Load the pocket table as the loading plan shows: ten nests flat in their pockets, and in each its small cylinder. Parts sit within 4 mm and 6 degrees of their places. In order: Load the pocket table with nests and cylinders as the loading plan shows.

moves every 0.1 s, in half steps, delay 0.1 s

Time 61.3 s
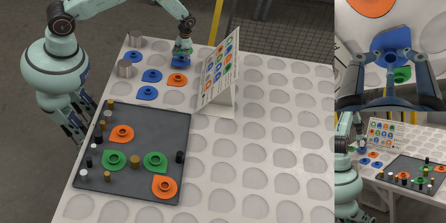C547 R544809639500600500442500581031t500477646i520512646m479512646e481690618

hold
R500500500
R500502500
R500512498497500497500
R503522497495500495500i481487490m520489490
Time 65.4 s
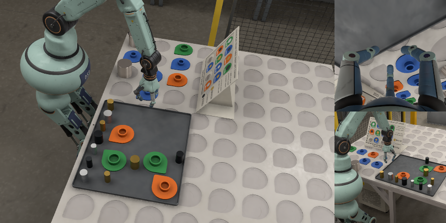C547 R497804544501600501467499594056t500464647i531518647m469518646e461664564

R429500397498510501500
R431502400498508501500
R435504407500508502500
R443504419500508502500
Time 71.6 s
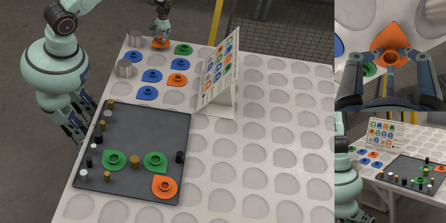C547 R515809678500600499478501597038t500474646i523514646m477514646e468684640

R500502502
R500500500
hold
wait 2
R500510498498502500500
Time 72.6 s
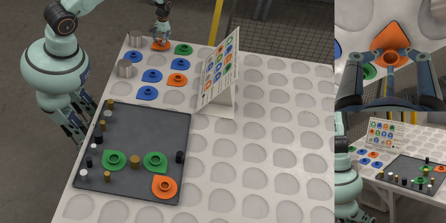C547 R515813678502600497480503598038t500474646i523514646m477514646e469687641

R500510502
R497504503
R495502505502500500500
R498502501503500503500
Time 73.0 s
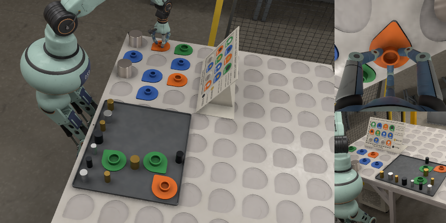C547 R515815678502600497480503598038t500474646i523514646m477514646e470688642

R500504498505500505500t500512496i485491494m514491494
Rt500504498i495497498m505497498
R500500498t500499500i501501500m499501500
Rt500497500i503502500m498502500
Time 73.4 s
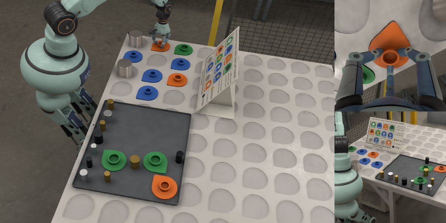C547 R515816678499600500480500598039t500472646i523514646m476514646e470689641

Rt500496500i504503500m496503500
Rt500494500i506503500m495504500
Rm496503500
R500498500
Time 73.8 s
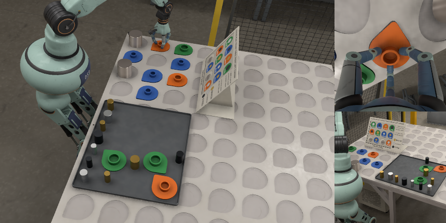C547 R515816678499600500480500598050t500467646i528517646m471517646e470688641

R501490496
R498480489
R495470468500502500500
R491466442500504500500t500495500i504502500m496502500
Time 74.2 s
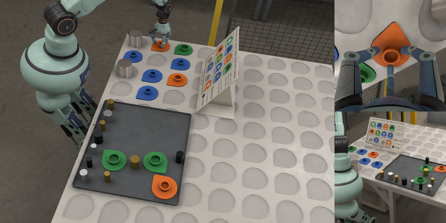C547 R515813676499600500480500598054t500465646i530518646m470518646e469684638

R485468412500506500500
R482476393500506500500
R480482382500508500500
R477488378500508502500
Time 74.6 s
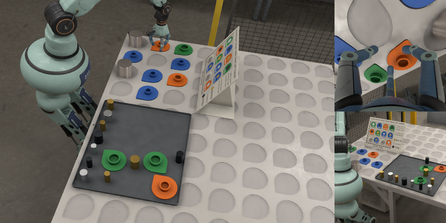C547 R512807656500600500484500599062t500460646i534520646m466520646e468673626

R478494376500508502500
R477496378498508501500
R476498375498508500500
R475498377498506500500
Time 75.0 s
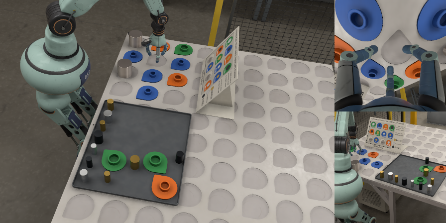C547 R507805629499600500491499600063t500460646i534520646m466520646e467666611

R475498379498506501500
R475498379498508501500
R473500379498508500500
R472498381498508500500
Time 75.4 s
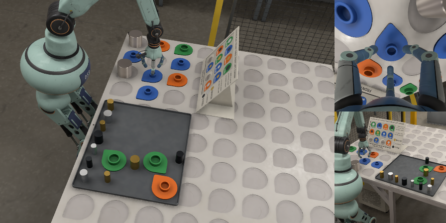C547 R502805603500600500496500600063t500460646i534520646m466520646e466662596

R471498378500508502500
R471498378500508502500
R471500378498508500500
R471498378498508500500
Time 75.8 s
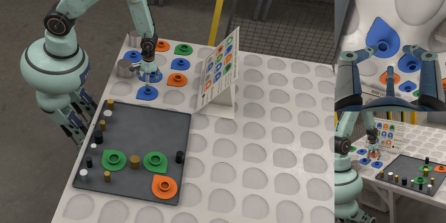C547 R496804576500600501502499600063t500460646i534520646m466520646e463661581

R470498380498508500500
R468498380498508501500
R467500377498508501500
R467500379498506500500
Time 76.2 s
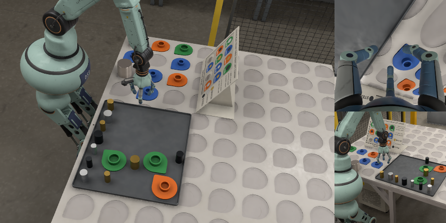C547 R489804550500600501508499600063t500460646i534520646m466520646e459662566

R467498379498506500500
R466498381498508501500
R466498381498508501500
R464500383498508500500
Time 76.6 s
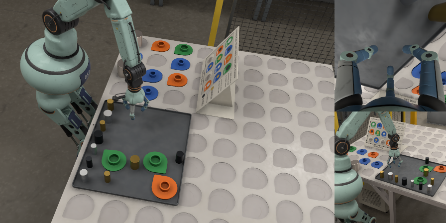C547 R482804524500600501513499599063t500460646i534520646m466520646e454665552

R464500381498508500500
R462500380500508502500
R461500384500508502500
R463500385498508500500
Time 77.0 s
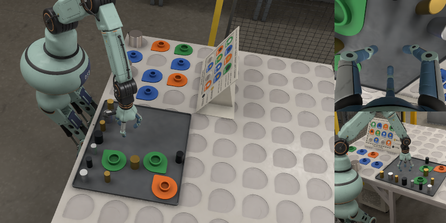C547 R475803498500600501519499598063t500460646i534520646m466520646e448671539

R466504398498506500500
R469506411498506500500
R475508431
R482510446498504501500
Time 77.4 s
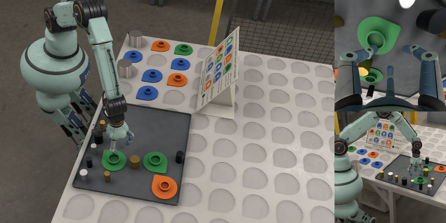C547 R468804476500600501524499597063t500460646i534520646m466520646e443678529

R490510465
R494510480
hold
hold
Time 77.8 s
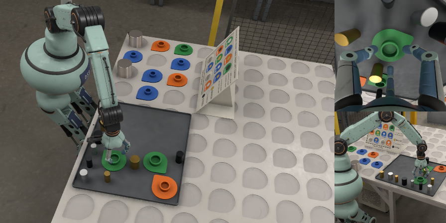C547 R466807470500600500525500597063t500460646i534520646m466520646e442681526

R500500500
hold
hold
hold
R502510500
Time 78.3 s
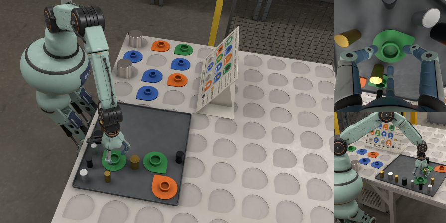C547 R466807470500600500525500597063t500460646i534520646m466520646e442681526

R502520500
R500526500
R500528500t500503500i497498500m502498500
R500522500t500504499i495497499m505497499
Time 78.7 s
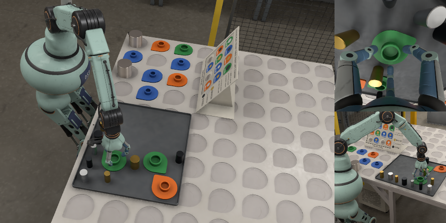C547 R466811470499600500525500597063t500460646i534520646m466520646e443685524

R500514500t500504500i497498500m503498500
Rt500504501i496498501m503498501
Rt500503501i497498501m502499501
Rt500504500i496498500m503498500
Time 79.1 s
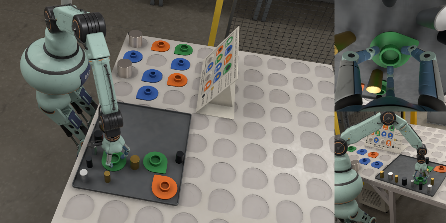C547 R466814470500600500525500597054t500465647i530517647m470518646e444686524

Rt500505500i495497500m504498500
Rt500505500i495497500m504498500
Rt500501500i499499500m501500500
Rt500507497i491495496m508495497
Rt500513495i483490492m516491493
Rt500517494i478487490m521488491
R500498500t500516494
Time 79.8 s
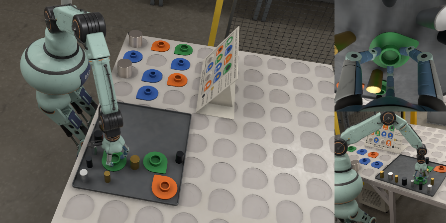C547 R466814470500600500525500597046t500469646i526515646m473516646e444686524

R501492504i480488491
R504486511500498500500m519489492
R510482527500494500500
R516480545500488500500
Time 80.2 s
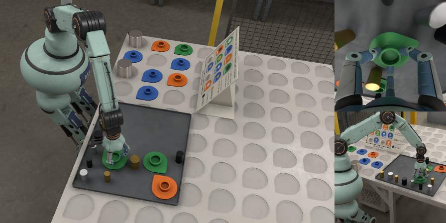C547 R467811472500600500523500597045t500469646i526515646m473516646e444683526

R526480566500482500500
R532482581502480500500
R537486597502476500500
R540490612502472500500
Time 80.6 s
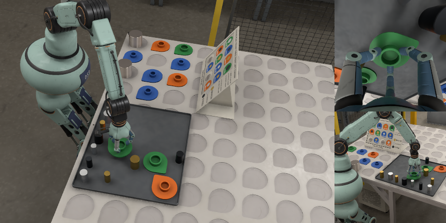C547 R473808490500600500508500600045t500469646i526515646m473516646e448675535

R540492618500472500500
R540494618500472498500
R539496616502472499500
R538496618502470500500
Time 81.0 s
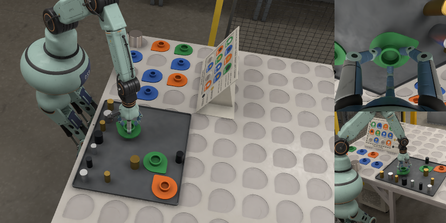C547 R481806515500600499487501599045t500469646i526515646m473516646e454668549

R536496619502470500500
R536496617502472500500
R536496619502472500500
R535496621502470500500
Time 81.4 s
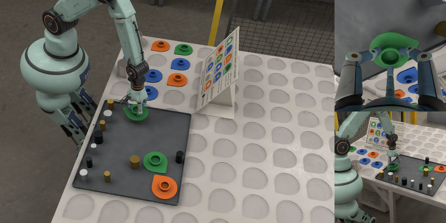C547 R489805541500600499465500594045t500469646i526515646m473516646e460664563

R533498621502470500500
R532496618502472499500
R530496618502472499500
R530496618500472500500
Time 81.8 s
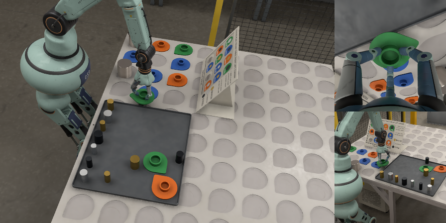C547 R495805567500600500445500584045t500469646i526515646m473516646e463662578

R530496620500472500500
R529496622502472500500
R527498621502470500500
R526498619502470499500
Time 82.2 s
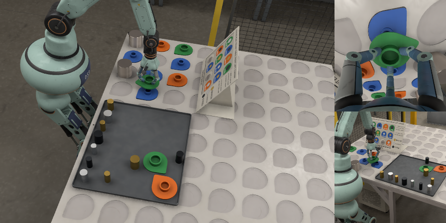C547 R501804594500600499428500570045t500469646i526515646m473516646e466662593

R527498621502472499500
R523498620502472500500
R523500620502472500500
R522502616502472500500
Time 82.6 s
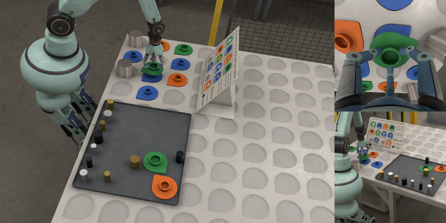C547 R506804620500600499415500553045t500469646i526515646m473516646e467664608

R519508605502476500500
R516510592502480499500
R512514573502482499500
R509516551502486500500
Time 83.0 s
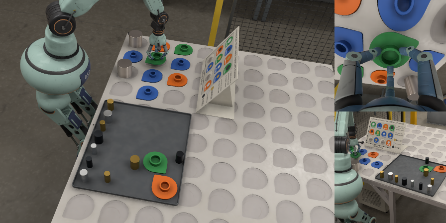C547 R509806640500600500407500538045t500469646i526515646m473516646e468670619

R505516530
R503514515500498500500
hold
R500502500
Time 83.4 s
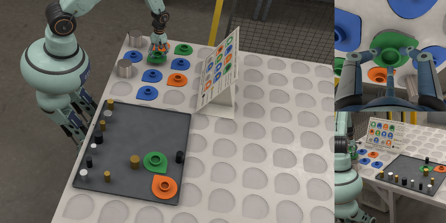C547 R510809645500600500406500535045t500469646i526515646m473516646e470673622

hold
hold
R500510498497500495500
R501520496496500493500
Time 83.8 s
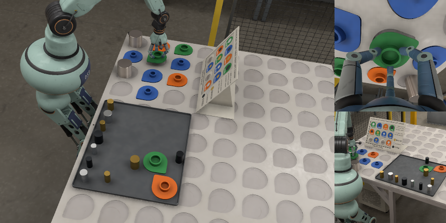C547 R510810644501600499406501535045t500469646i526515646m473516646e470673622

R500522498497500495500
R500518500
R500514500498500500500
R498510501
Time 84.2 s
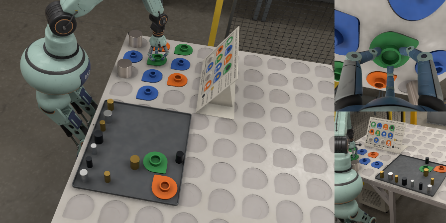C547 R510814644503600497406504535045t500469646i526515646m473516646e471676624

R497504503500500500500
R495502503502500500500
R498502501505500503500
R502504500505500503500t500512496i484492494m515491495
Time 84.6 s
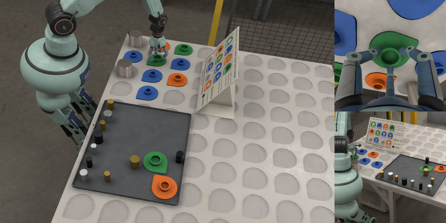C547 R509815645502600499406502535045t500469646i527515646m473515646e472676624

R502502499503500503500t500504499i494497499m505497499
R500500498t500499500i501501500m499501500
Rt500497500i503502500m497502500
Rt500495500i504502500m496502500
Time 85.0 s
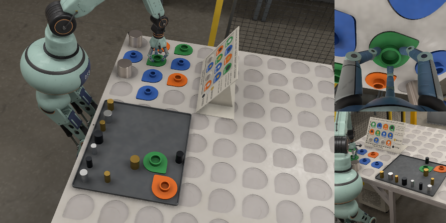C547 R509816645501600500406501535049t500467646i528516647m471517646e472677623

Rt500493500i506504500m494503500
Rt500495500i505503500m496502500
hold
R500498500
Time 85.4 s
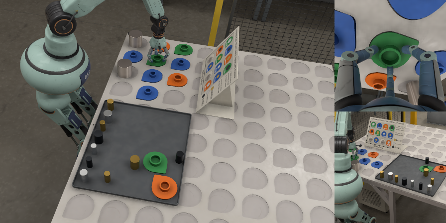C547 R509816644501600500406501535061t500461646i534519647m466519646e472677623

R500488498
R500478492500502500500
R499466469500504500500
R499460444500508500500t500499500m499501500
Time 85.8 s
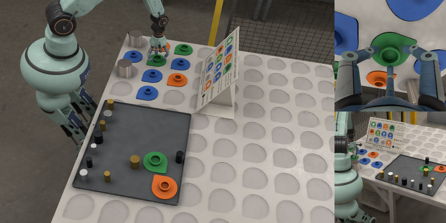C547 R509811642501600500407501536062t500461646i534520647m466519646e470673621

R500464414500512500500
R501476391500514502500
R499486379500516502500
R498494376500516500500
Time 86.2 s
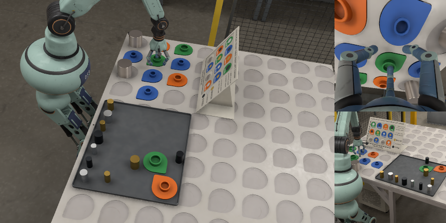C547 R510805619500600501411500546063t500460646i534520647m466520646e469666607

R498498376498516500500
R499498372498516501500
R501498373498516501500
R500498375500516500500
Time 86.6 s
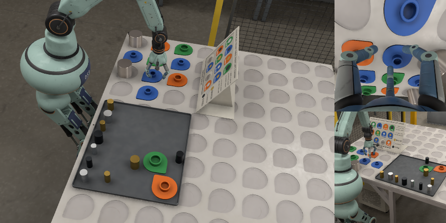C547 R510805592500600501417500556063t500460646i534520647m465520646e469665592

R500498377500516500500
R498498374498518500500
R498498376498518500500
R498498376498516500500
